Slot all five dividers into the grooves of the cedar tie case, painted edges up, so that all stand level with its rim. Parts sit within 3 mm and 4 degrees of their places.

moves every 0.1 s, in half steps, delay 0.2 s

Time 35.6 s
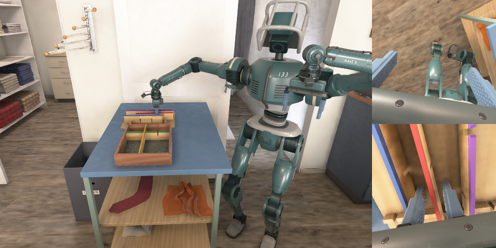C525 R456657617500600500490500599025e521575644 L614586456500600500420500561110e687544449

hold
hold
hold
hold
R500490500
R500474500
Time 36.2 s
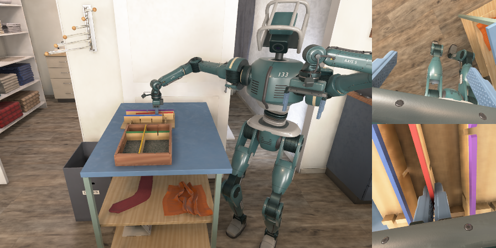C525 R456657618500600500490500599004e521575644 L614586456500600500420500561110e687544449

R500448494
R502426486e512502512
R502420464e502504501
R500430444501502498500e488502488
R500458422
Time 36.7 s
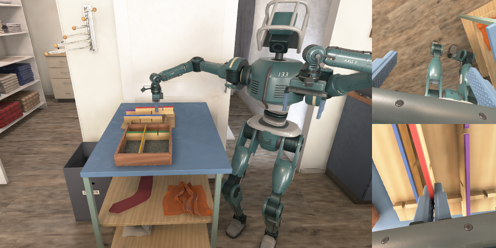C525 R456645615499600499490500599004e523575646 L614586456500600500420500561110e687544449

R501482405
R503494399
R501498399
R501500399
R501500399500502500500
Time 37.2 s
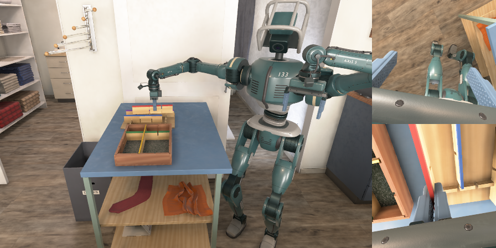C525 R457636591500600500491500600004e516575639 L614586456500600500420500561110e687544449

R501500399
R502500397
R502498397
R499498398
R500498396500502500500e467500419
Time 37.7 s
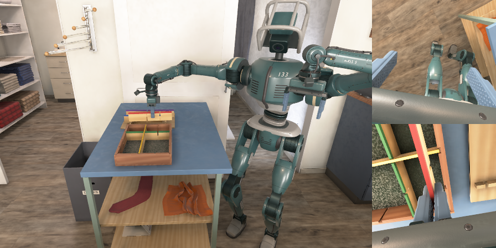C525 R457637562500600500492500600004e504577623 L614586456500600500420500561110e687544449

R502500397e471496414
R501498399
R501498399
R501498399
R500502400501502503500
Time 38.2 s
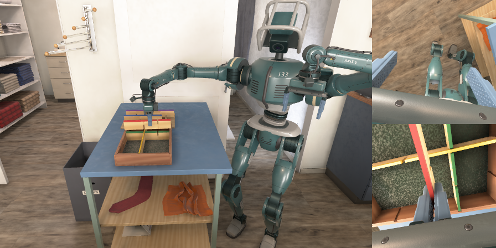C525 R457636534501600501493499600004e496577600 L614586456500600500420500561110e687544449

R502506408
R501512420
R500522444
R499528465
R500524485
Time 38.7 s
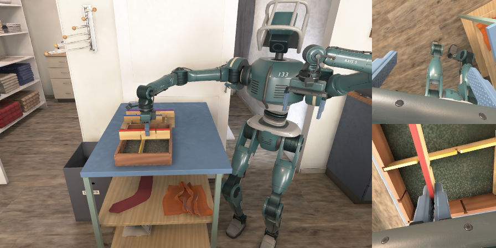C525 R457638509500600501493499600004e495579574 L614586456500600500420500561110e687544449

R500514496
hold
hold
hold
R501502498499500502500
R499502497500502506500
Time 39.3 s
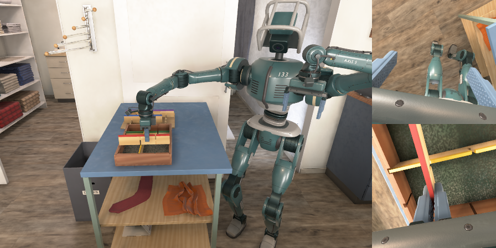C525 R457643506499600501493499600004e497581569 L614586456500600500420500561110e687544449

R499504497500502506500
R498504499498500504500
R500512500499500502500
R500516500499500502500
R502514501
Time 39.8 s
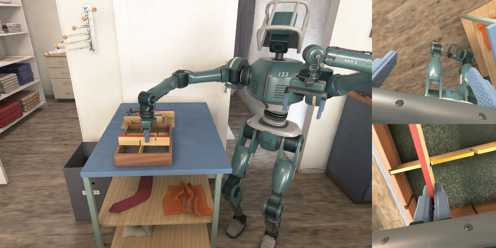C525 R457644505496600500494500600004e496581570 L614586456500600500420500561110e687544449

R504510502
R502508501501500498500
R501510498500500494500
R501514498500500494500
R498518499500500496500
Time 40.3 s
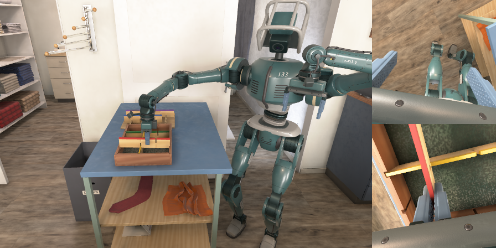C525 R457647506496600500494500600004e496583570 L613586456500600500420500561110e687544449

R498522499501500498500
R500526500
R500528500
R498528499
R500524500
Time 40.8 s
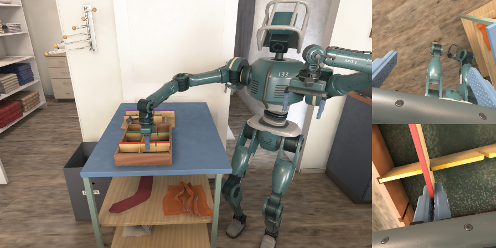C525 R457653505499600501494499600004e497585567 L614586456500600500420500561110e687544449

R501518498
R500512500
R500508500
hold
hold
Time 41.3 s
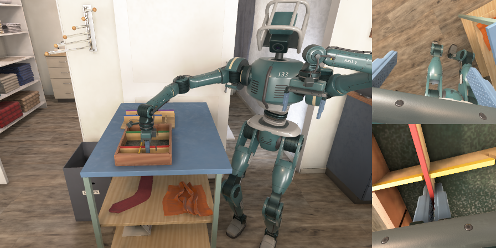C525 R457659505499600501494499600004e498588566 L614586456500600500420500561110e687544449

R500504500500500500511
hold
hold
hold
R500496500500500500511
R498488499
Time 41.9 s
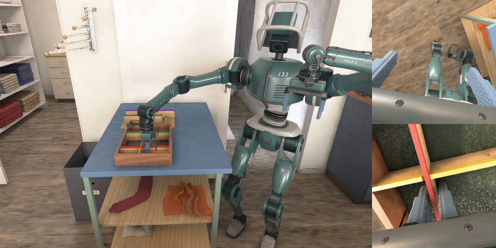C525 R457659505499600501494499600015e498588566 L614586456500600500420500561110e687544449

R500474500
R500446504
R499426513
R498432532
R496452552
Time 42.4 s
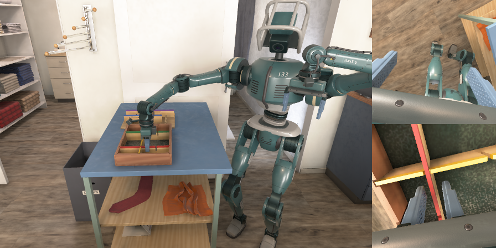C525 R457653506499600501494499600026e497585568 L613586456500600500420500561110e687544449

R493474575
R493492590
R493502601
R491502605
R492500603
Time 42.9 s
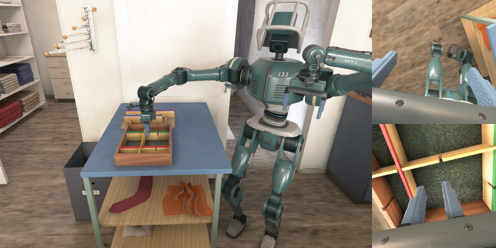C525 R456641522499600501494499600026e495580585 L614586456500600500420500561110e687544449

R492500603
R491502605
R491502605
R491500605
R491500605500502500500
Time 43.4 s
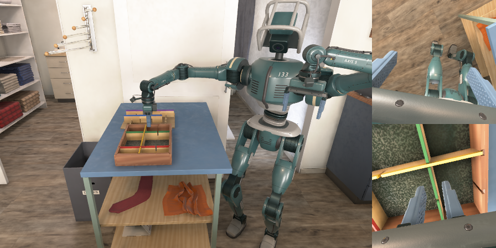C525 R453641551499600501494499600026e499579610 L614586456500600500420500561110e687544449

R491502605
R491502605
R491500605499500497500
R491500605
R490502602
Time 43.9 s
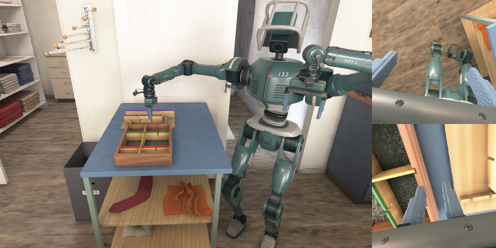C525 R451642580499600500495500600026e508577628 L614586456500600500420500561110e687544449

R491502605e530498536
R492500603e527500533
R490500602e523500527
R491502594
R494506582
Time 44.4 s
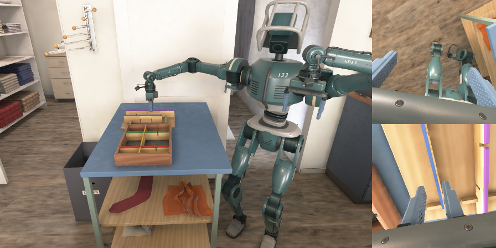C525 R449641609500600500495500600026e516575639 L614586456500600500420500560110e687545449

R494514560
R495520537
R498516516
R500510504
hold
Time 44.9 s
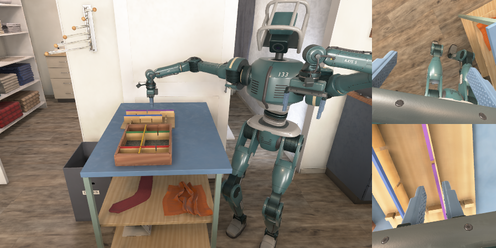C525 R447644629501600500495500600026e519575642 L614586456500600500420500561110e687544449

R500502500
hold
hold
R500508500
R500518500
R501530498
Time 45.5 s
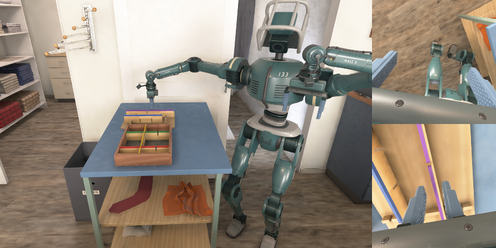C525 R447646629500600500495500600026e519575642 L614586456500600500420500561110e687544449

R501538498
R500536500
R500532500500502500500
R500524500
R498516499500500500474
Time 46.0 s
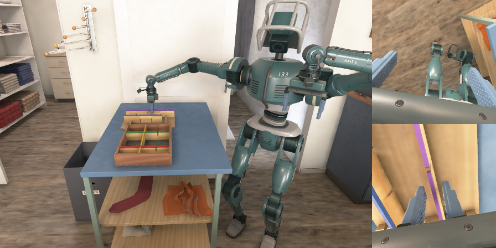C525 R447654629500600500495500600026e517575640 L614586456500600500420500561110e687544449

R500510500
R500506500
hold
hold
hold
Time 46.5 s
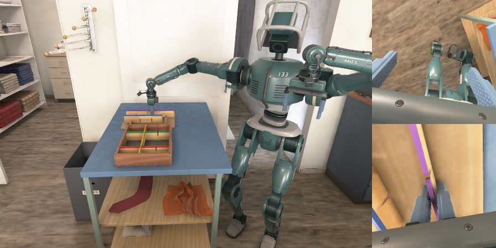C525 R447658629501600500495500600007e516576639 L614586456500600500420500561110e687544449

hold
hold
R500488500
R500474500
R502448496499498502500
R502426490499496502500
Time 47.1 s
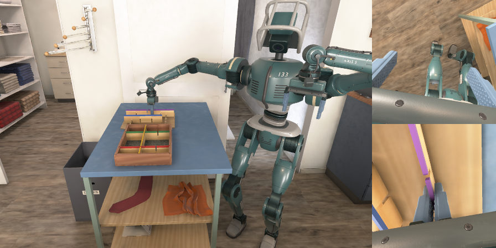C525 R447656629501600500495500600004e516576639 L613586456500600500420500561110e687544449

R506418474500488500500e513502516
R510428454501478498500
R513456432500466500500
R516482414500458500500
R519496402500454500500
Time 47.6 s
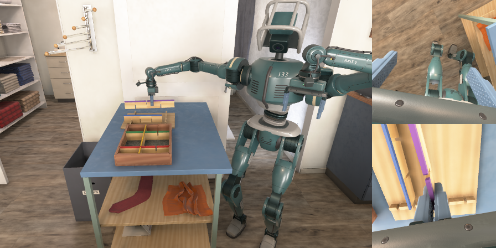C525 R449638621500600500483500598004e520575643 L614586456500600500420500561110e687544449

R521500398500452500500
R520500400500452500500
R520500400501452498500
R520498400500454500500
R519498397500454500500
